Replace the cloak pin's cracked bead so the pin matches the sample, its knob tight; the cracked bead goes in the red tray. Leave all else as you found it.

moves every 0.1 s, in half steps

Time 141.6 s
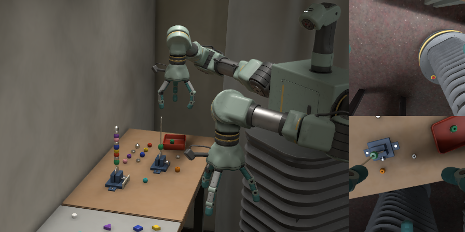C519 R502657717500600499585501553095t500440647i547527647m455527647e534630771 L531663551500600500449500586142t500582647i571459647m429459647e594609519

R522564527502544499500t500508499i490495498m510494496
R513574516502540499500t500508500i490494494m510494492e535526515
R507580505500538500500t500508500i490494490m511494488e533522514
R504582500500536500500t500510499i489493488m510494489e525522509
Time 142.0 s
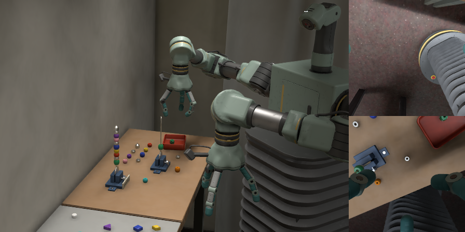C519 R504668721500600500595500532068t500450647i534520641m468519639e541635775 L531663551500600500449500586142t500582647i571459647m429459647e594609519

R504582498500536500500t500512493i490494491m510494493
R504582498500536500500t500512490i491495495m509495497
R503582501499536503500t500512488i491495498m505497499
R503582501499536503500t500511492i495497500m505497500e517520502
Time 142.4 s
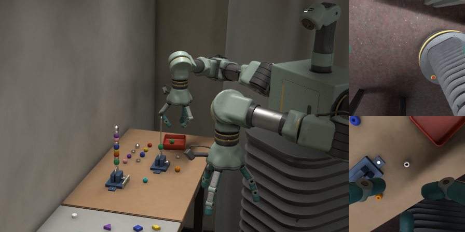C519 R504682721501600500599499513041t500465637i522513633m479513633e544639776 L531663551500600500449500586142t500582647i571459647m429459647e594609519

R503582501499536503500t500509496i496498500e516508505
R504584498500534500500t500506499e507492505
R504584498500534500500t500505500e503484505
R504582498500534500500t500505500e497482504
